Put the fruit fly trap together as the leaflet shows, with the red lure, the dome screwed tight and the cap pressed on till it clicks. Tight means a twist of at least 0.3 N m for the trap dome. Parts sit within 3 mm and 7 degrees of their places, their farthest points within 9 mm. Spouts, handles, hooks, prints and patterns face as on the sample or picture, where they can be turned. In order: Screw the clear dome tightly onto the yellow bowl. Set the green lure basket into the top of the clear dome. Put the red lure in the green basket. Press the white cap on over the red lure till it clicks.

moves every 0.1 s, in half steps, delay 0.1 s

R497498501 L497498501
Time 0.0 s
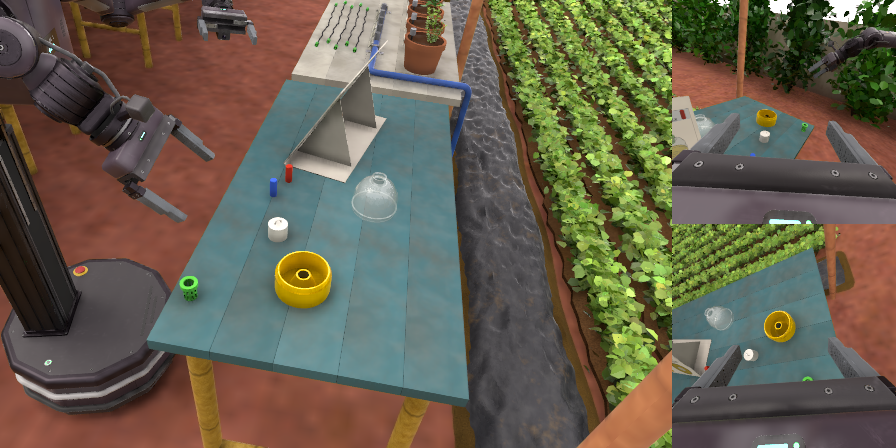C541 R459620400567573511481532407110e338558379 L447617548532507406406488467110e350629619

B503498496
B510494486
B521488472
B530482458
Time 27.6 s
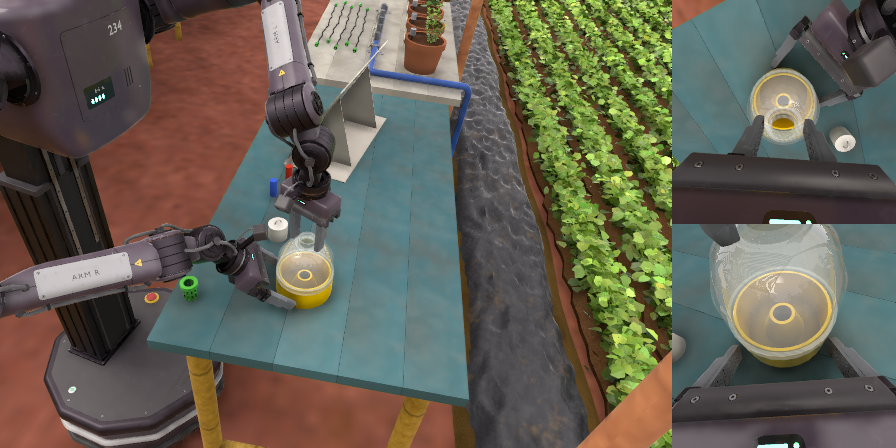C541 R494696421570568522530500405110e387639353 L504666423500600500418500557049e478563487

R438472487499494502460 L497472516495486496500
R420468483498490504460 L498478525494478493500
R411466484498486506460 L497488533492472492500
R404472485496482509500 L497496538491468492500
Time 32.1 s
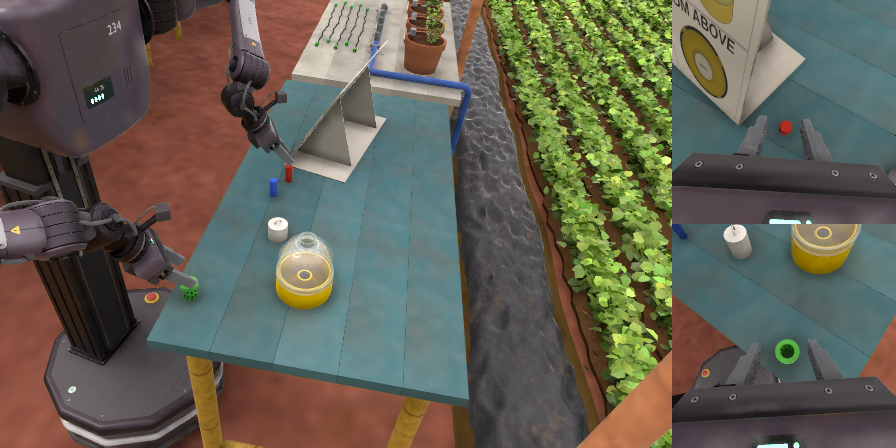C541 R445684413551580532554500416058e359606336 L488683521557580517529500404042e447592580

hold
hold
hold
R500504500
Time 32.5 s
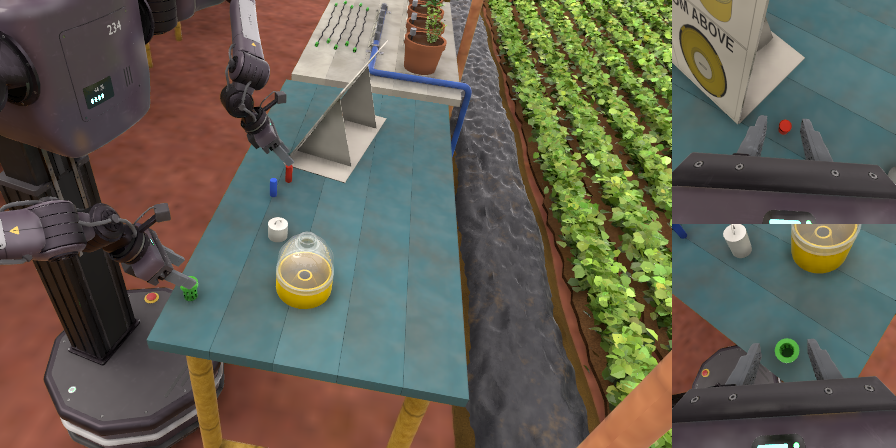C541 R445684412551580532554500416058e359606336 L488683520557580517529500404042e448592580

R502508501
R504516502
R504524500
R504524500
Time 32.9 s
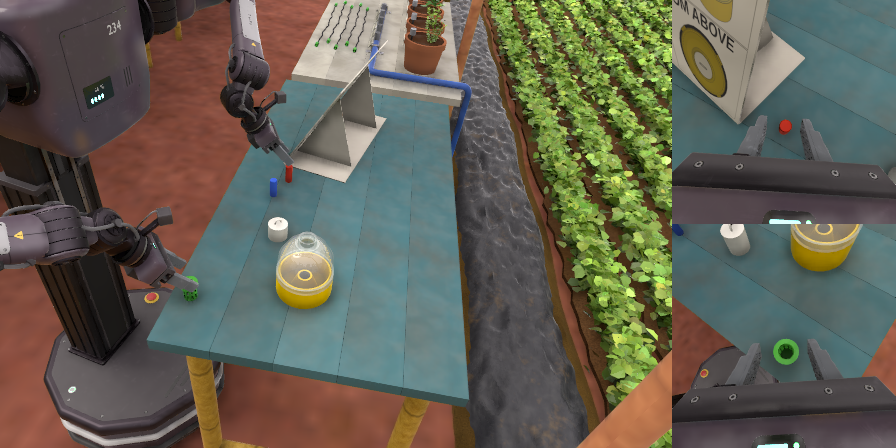C541 R446687413551580532554500416058e360608336 L488683521557580517529500404042e448592580

R504520500
R502512501
hold
hold
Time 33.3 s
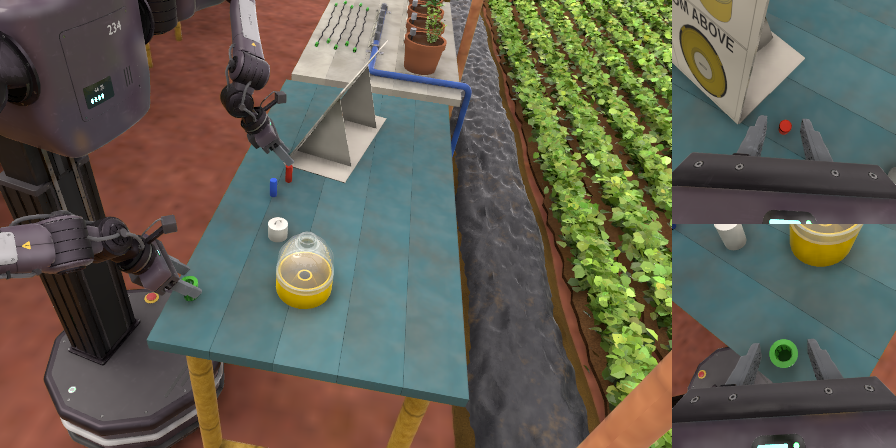C541 R447691413551580533554500416058e361611337 L488683520557580517529500404042e448592580

R498498499500500500473
hold
hold
hold
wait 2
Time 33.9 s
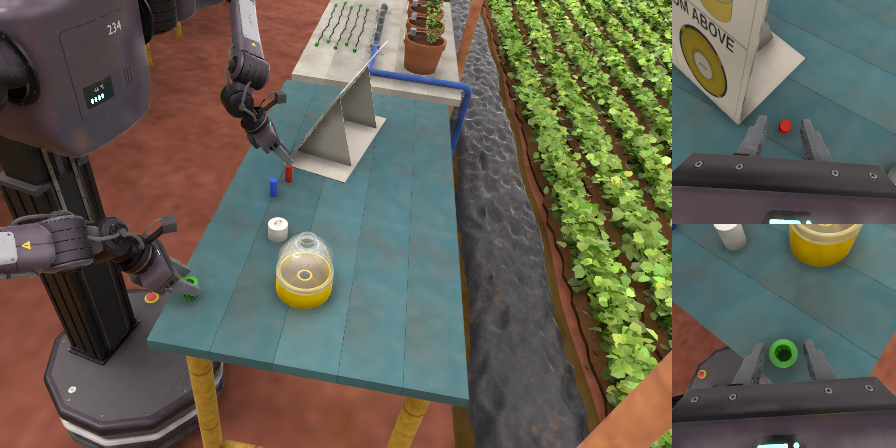C541 R447691412551580533554500416049e361611337 L488683521557580517529500404042e448592580

hold
R497498501500500500494
hold
hold
R498500499
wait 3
R497492501
R500482500
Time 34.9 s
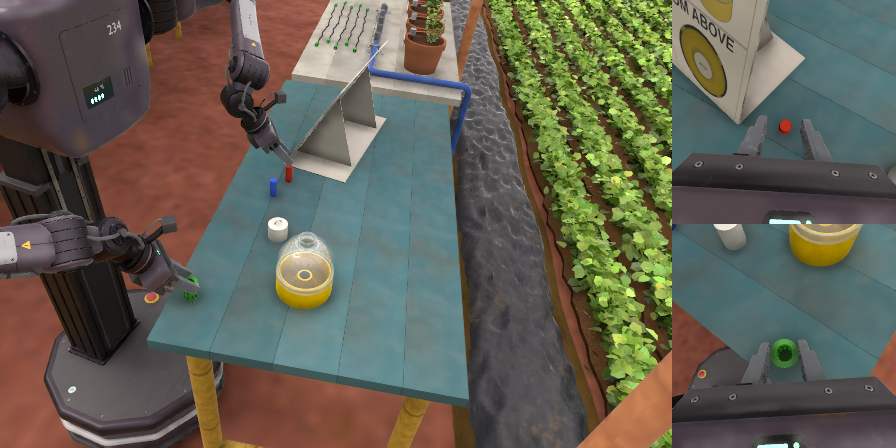C541 R447691412551580533554500416034e361611337 L488683521557580517529500404042e448592580

R510468502500502500500
R522458505
R540448508500504500500
R554442510500506500500
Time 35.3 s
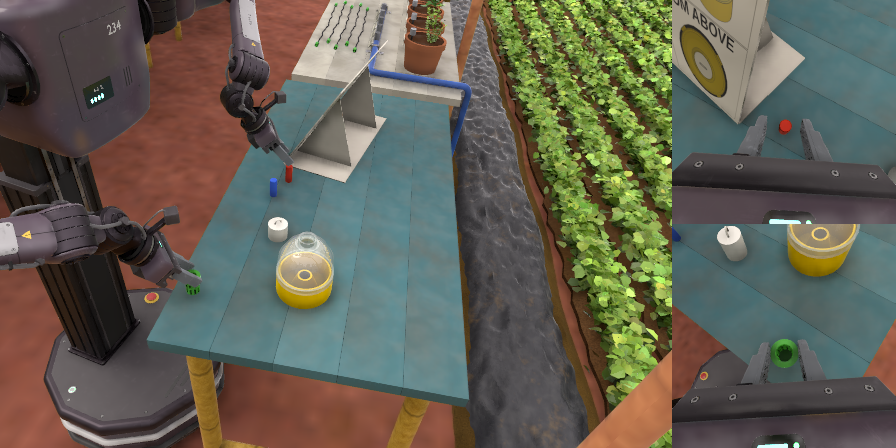C541 R449684413551580532553500415034e362610336 L487683521557580517529500404042e448592580

R564442512500508500500
R571442513500508500500
R572442514500510500500
R572442514500512500500e600520521
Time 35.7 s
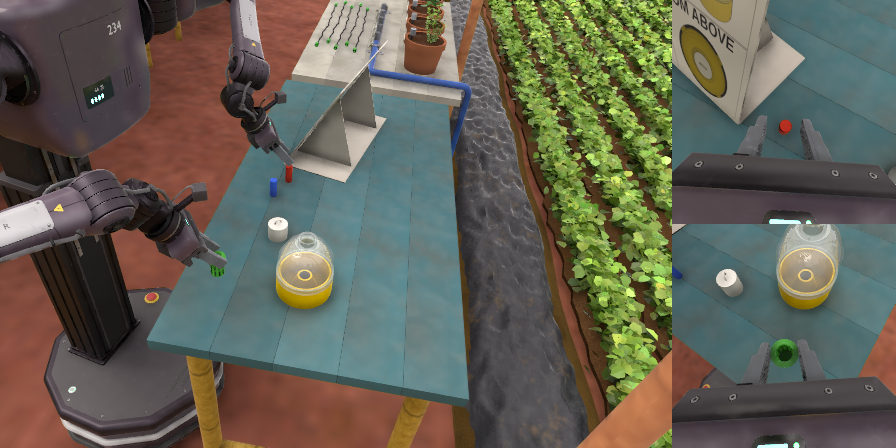C541 R464672415553579530548500412034e376618338 L488683521557580517529500404042e448592580

R572444514498512499500
R573444512498512499500
R571444513500514500500e597480526
R567444511500516500500e592450520
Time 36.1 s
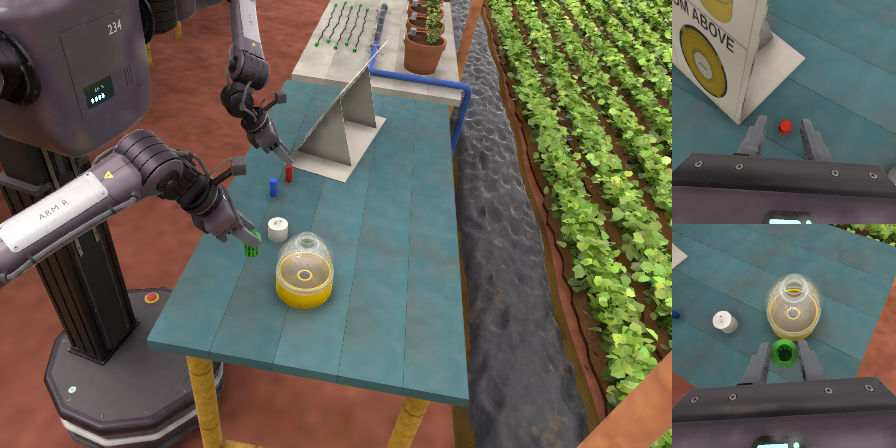C541 R480659418556580524540500408034e398621344 L488683521557580517529500404042e448592580

R557450509500516500500e576438515
R545460506500512500500e556442511
R523476503500506500500e530466506
R504490500e508490501
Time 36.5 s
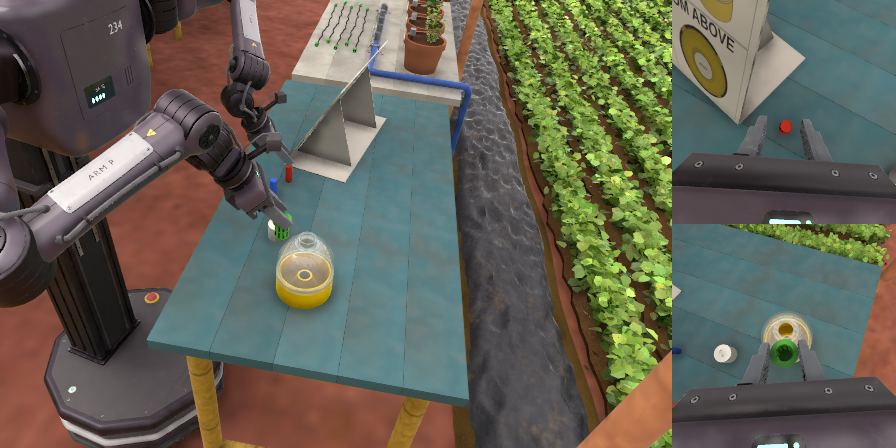C541 R494649421557580518530500405034e415609347 L488683521557580517529500404042e447592580

hold
hold
hold
hold
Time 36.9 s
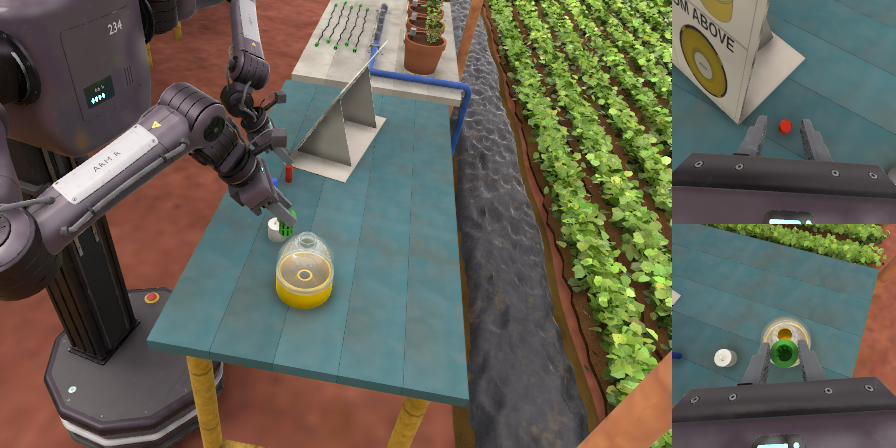C541 R495648421558580518529500404034e416607348 L487683521557580517529500404042e447592580

R509502504e508490501
R523504508e517480505
R538506512e526488515
R546512513e529500523
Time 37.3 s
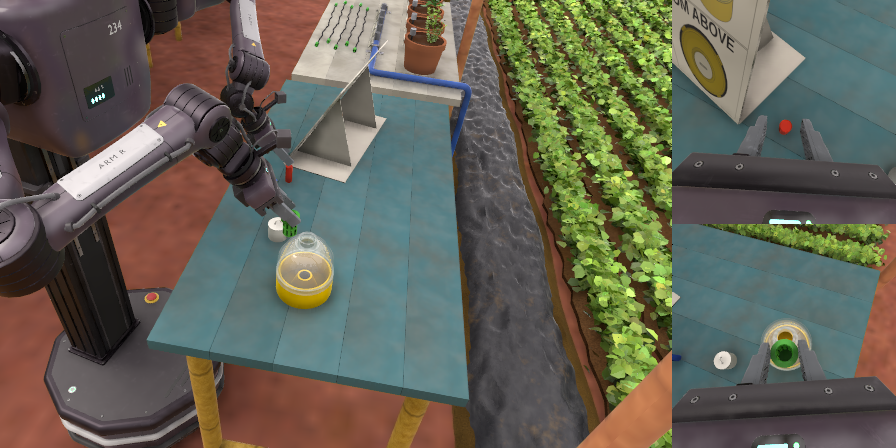C541 R497648422558580518529500404034e418605348 L488683521557580517529500404042e447592580

R535516510
R517518505
R502524501
R496524498
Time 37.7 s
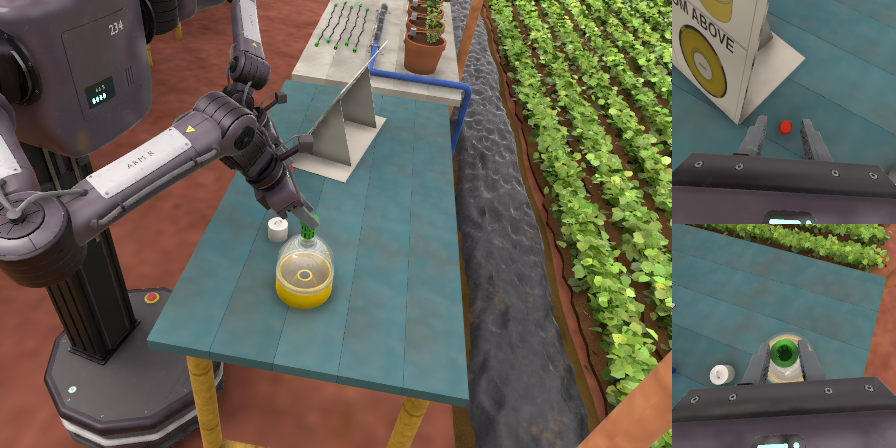C541 R506652424557580518529500404034e422606352 L488683521557580517529500404042e447592580

R497526497
R498532499
R498530499
R496524498
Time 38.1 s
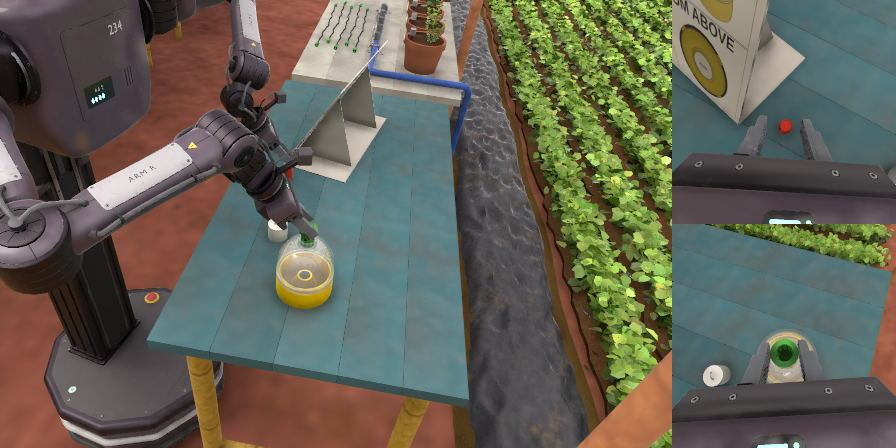C541 R506659424558580518529500404034e421609352 L488683521557580517529500404042e447592580

R496514498
hold
hold
R496500498500500500513 L500504500
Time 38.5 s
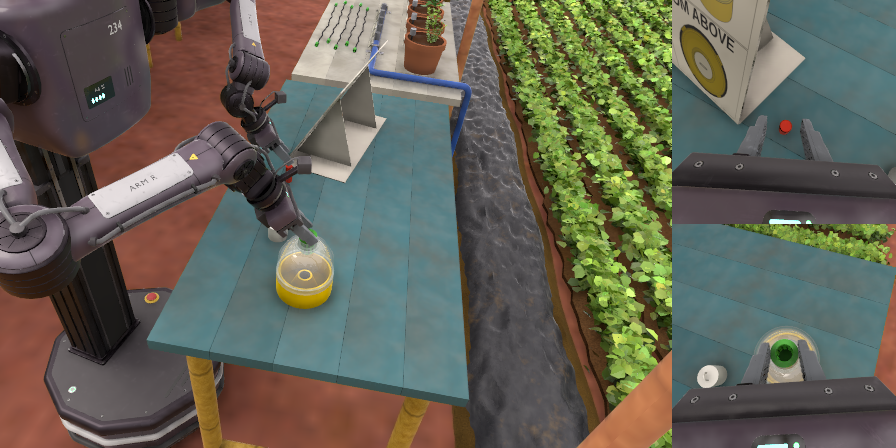C541 R506662424558580518529500404034e420611352 L488683521557580517529500404042e447592580

L503510499
L503516499
L505522498e502506496
R498498499 L505524498e505506498
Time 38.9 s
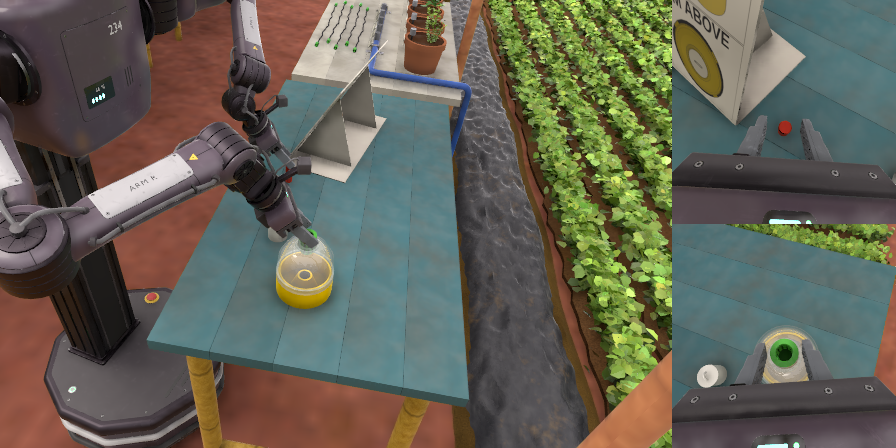C541 R505663424558580518529500404047e420611352 L489686521557580517529500404042e448592580

L503520499e504504495
L501510498e506502496
L498502499e502502496
Le501500498
